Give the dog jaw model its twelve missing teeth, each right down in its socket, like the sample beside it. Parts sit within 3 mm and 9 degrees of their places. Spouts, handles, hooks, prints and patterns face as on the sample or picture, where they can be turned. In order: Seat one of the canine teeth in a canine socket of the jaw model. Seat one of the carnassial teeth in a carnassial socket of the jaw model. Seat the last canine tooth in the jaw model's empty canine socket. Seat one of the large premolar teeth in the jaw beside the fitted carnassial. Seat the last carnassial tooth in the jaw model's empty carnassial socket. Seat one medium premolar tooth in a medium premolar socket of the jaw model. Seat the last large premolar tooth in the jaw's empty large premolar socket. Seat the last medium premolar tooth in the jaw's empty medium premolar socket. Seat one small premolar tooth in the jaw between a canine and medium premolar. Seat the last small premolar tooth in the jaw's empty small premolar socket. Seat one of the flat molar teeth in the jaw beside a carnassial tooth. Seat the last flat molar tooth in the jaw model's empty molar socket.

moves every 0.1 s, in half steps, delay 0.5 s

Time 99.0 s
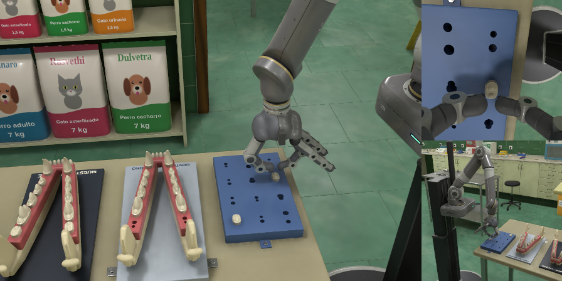C536 R533685482505600501599495510007t500483658i530625656m500513660r470625657e568531455

R396490409500490500500t500502498i500496504m500496497r500498502
R398498410499490502500i500493506r500495504
R401504413499492502500i500493506m500496498r500494505
R408506420500492503500r500495504
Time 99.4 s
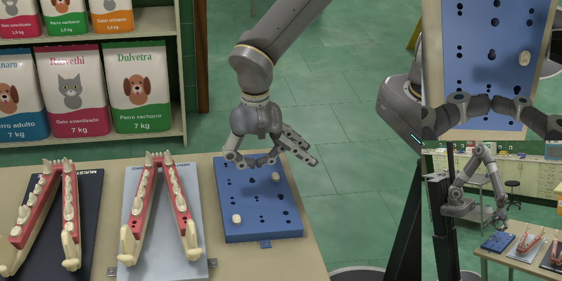C536 R517673468505600501599495515000t500487658i530625656m500508661r470625657e576529448

R431514439497494503500i500495504r500494505
R456520462497496503500i500495503r500494504e470532495
R479518484i500496503
R493512496i500497502
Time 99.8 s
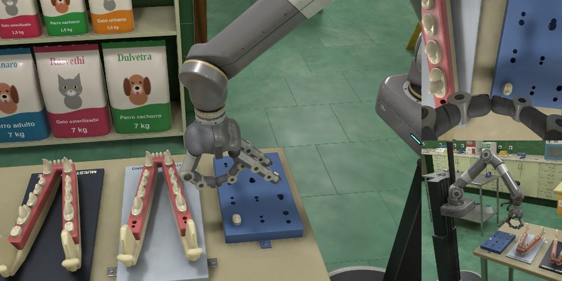C536 R494671449505600502598495521000t500488658i530621660m500508660r470621660e569539437

R500506500i500497502m500497499r500497502
Rt500501499
hold
hold
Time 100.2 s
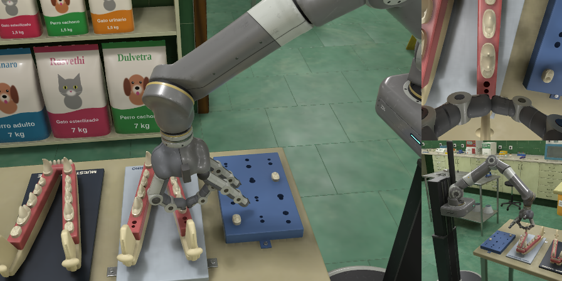C536 R481674437505600502597495525000t500488658i530614665m500507660r470614665e560550432

R500494500t500500499i500501500m500499499r500501499
R503488503t500495500i500506496m500506500r500507495
R515486513t500489500i500511491m500513500r500512491
R533486529500502500500t500488501i500511491m500515500r500512491
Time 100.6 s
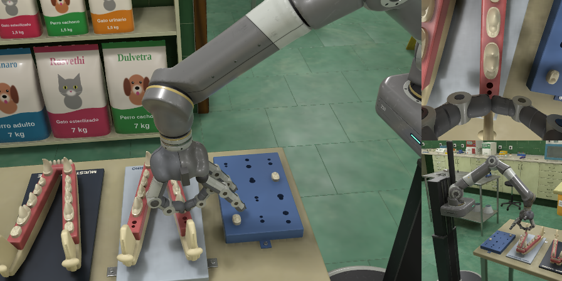C536 R480676437504600501597496525000t500488658i530611667m500507660r470611667e559551432

R560490556500506500500t500491500i500509493r500509493
R584496577500508500500
R599500587500508500500t500499500m500501500
R604502591500510497500
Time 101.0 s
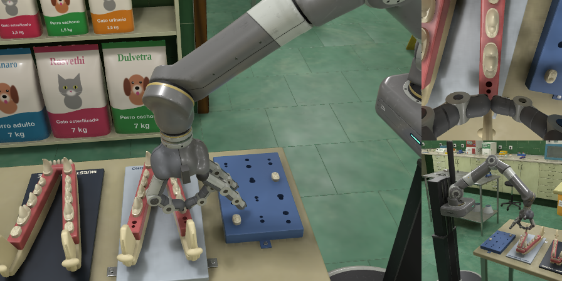C536 R481674438504600501597496525001t500485657i530614666m500510660r470614665e560550432

R605510592500510497500
R604522594501508498500i500502498
R601534591501508498500
R593544582501510498500
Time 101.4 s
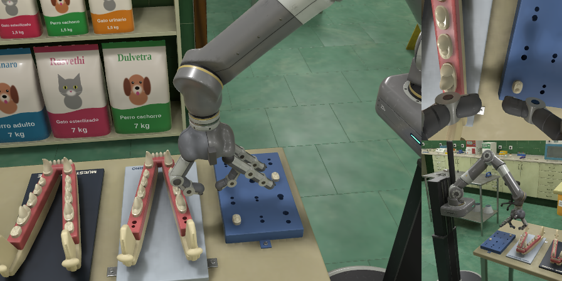C536 R496673451503600501598497521024t500476657i530624657m500523660r470625657e567541437

R571550562
R545554540501504498500e459514528
R521548518e456522517
R506538505e463522505
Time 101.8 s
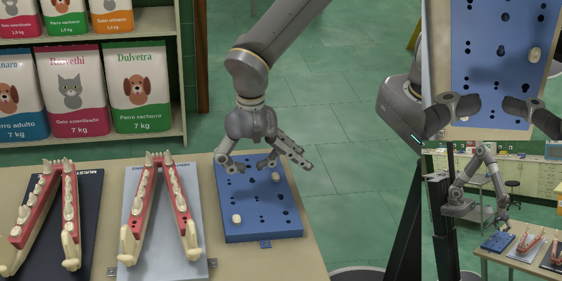C536 R520676471503600500599497514023t500476658i530623658m500522660r470625657e574530446

R500524500e476516503
R500514500e487510502
R500506500e494506500
Re497502500
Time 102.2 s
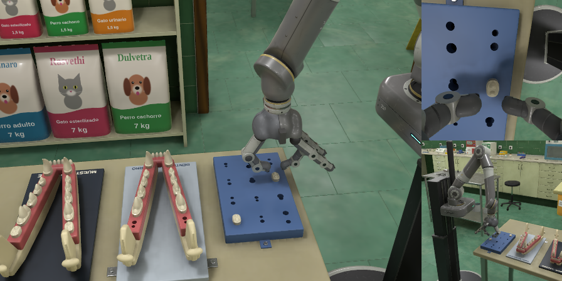C536 R534687482504600500599496510023t500476658i530623659m500522660r470625657e569530455

hold
hold
Rt500504500i500502498m500496500
Rt500505500m500495500
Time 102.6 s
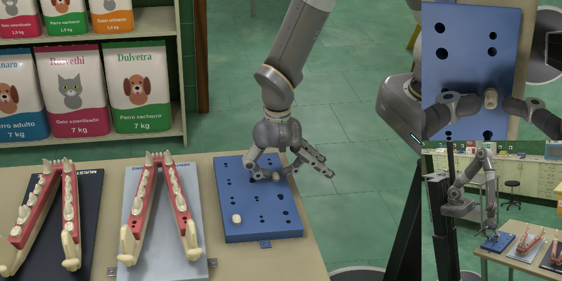C536 R534692483504600500599496510023t500476658i530623659m500522660r470625657e563533456

hold
Rt500504500m500495500
Rt500503500m500495500
Rt500498500
Rt500499499m500499500
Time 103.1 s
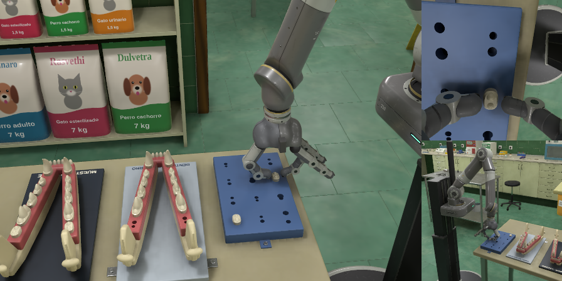C536 R534692483504600500599496510020t500477658i530623659m500520660r470625657e563534456

Rt500501498i500501499m500498498r500498502
Rt500503499i500498501m500497499r500495504
R500494500i500497502r500494505
R500486500i500498502m500497499r500495504
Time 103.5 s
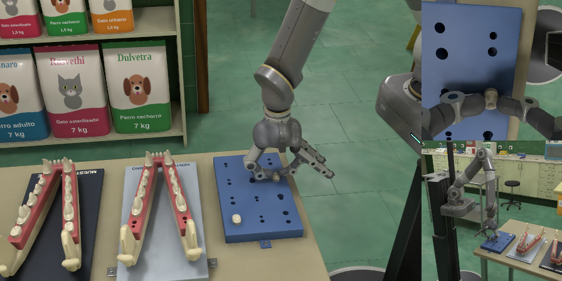C536 R534692483504600500599496510012t500481659i530622659m500515660r470625657e563534456

R500472500i500501500r500493505
R497460497i500502498r500493505
R480448483
R459440464500496500500i500498501r500495503
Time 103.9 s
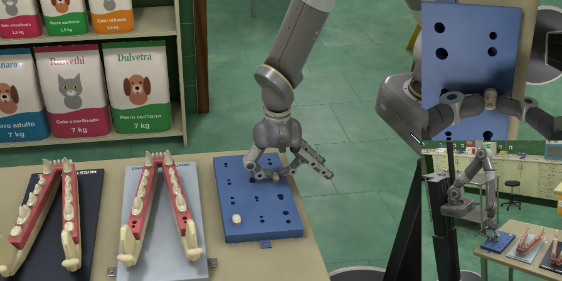C536 R534692483504600500599496510011t500480658i530619662m500515660r470622660e563534456

R432442441501494498500i500495503
R411450422501492498500i500494504
R399466412500490500500e493524459
R396480409499490502500e478534462
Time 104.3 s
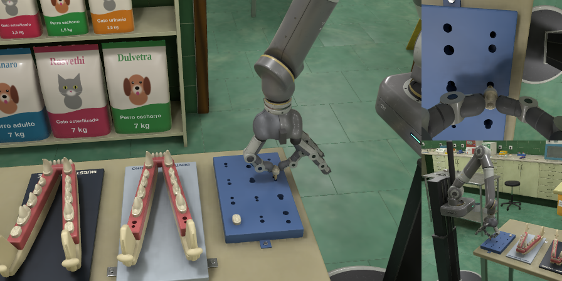C536 R533685482504600500599496510011t500480658i530616664m500515660r470614665e569530455

R396490409499492502500e468544458
R398498407499492502500e459550459
R402504411499492502500
R408508420497492503500
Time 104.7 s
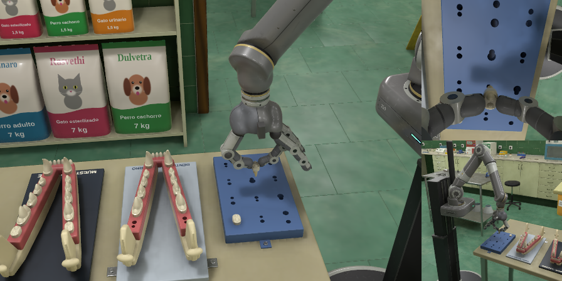C536 R517673468504600501599496514011t500480658i530612667m500515660r470610667e576529447

R430514441499494504500
R456520462497496503500
R479518482
R493512496
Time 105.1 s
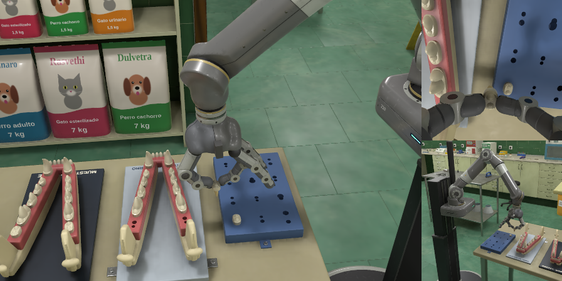C536 R494671449504600501598495521011t500480658i530611668m500515660r470610668e569538438

hold
R502502501
hold
hold
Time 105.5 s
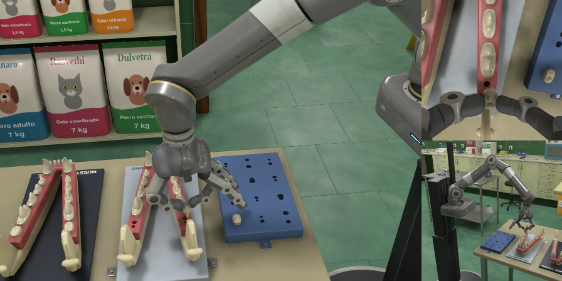C536 R481675437504600501597496525011t500480658i530610668m500515660r470610668e561549432

hold
R500502500502498501500
R500504500
R500508500
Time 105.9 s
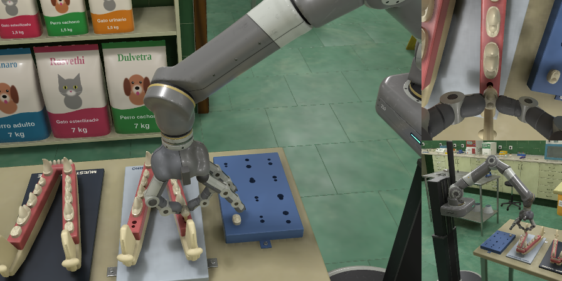C536 R480676437503600500597497525011t500480658i530610668m500515660r470610668e560551432

R499510502
R499510502
R500512500
R500512500
R500514500
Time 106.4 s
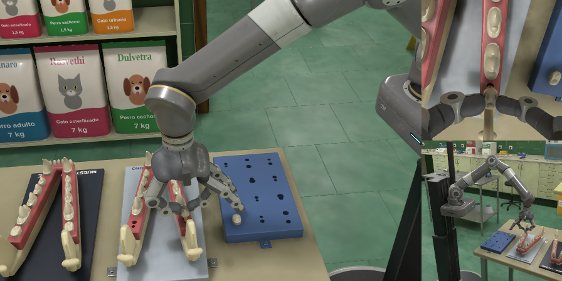C536 R480676437502600501597498526011t500480658i530610668m500515660r470610668e560551432

R502514501
R502516501
R500516500
R500514500
